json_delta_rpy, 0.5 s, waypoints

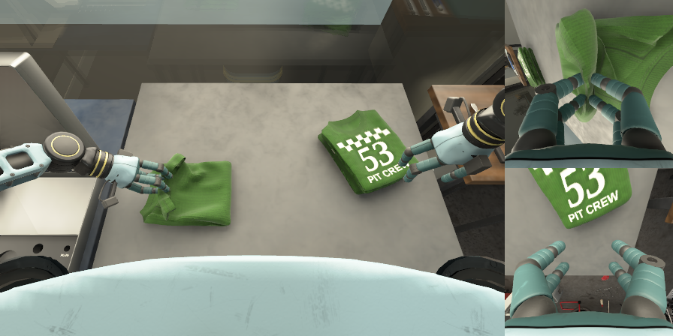R 332 -364 200, 0 1 -100, 0 -100 -1, 64, tips 18 -40 131, 19 39 131, -19 39 131, -19 -40 131. L 350 229 78, 0 -69 -72, -1 72 -69, 2, tips 19 9 128, 19 -9 130, -19 -11 130, -19 7 128. Base. Head 0 64. Camera 114 0 659, 43 0 -90, 0 -100 0

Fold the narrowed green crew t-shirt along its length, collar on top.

{"right": {"position": {"x": 0.1, "y": -0.7, "z": -0.1}, "thumb": {"thumb_x": 0.0, "thumb_y": -0.1, "thumb_z": 0.0}, "index": {"index_x": 0.0, "index_y": 0.8, "index_z": 0.0}, "middle": {"middle_x": 0.0, "middle_y": 0.9, "middle_z": 0.0}, "ring": {"ring_x": 0.0, "ring_y": -0.8, "ring_z": 0.0}}, "left": {"position": {"x": -0.3, "y": 2.9, "z": -8.8}, "rotation": {"roll": -0.6, "pitch": -0.1, "yaw": 0.0}, "grip": 0.00, "thumb": {"thumb_x": -0.1, "thumb_y": -24.3, "thumb_z": -14.9}, "index": {"index_x": 0.0, "index_y": 39.3, "index_z": -32.2}, "middle": {"middle_x": 0.0, "middle_y": 41.0, "middle_z": -33.0}, "ring": {"ring_x": 0.0, "ring_y": -35.5, "ring_z": -28.8}}, "base": {"forward": 0.0, "left": -0.1, "turn_left": 0.0}}
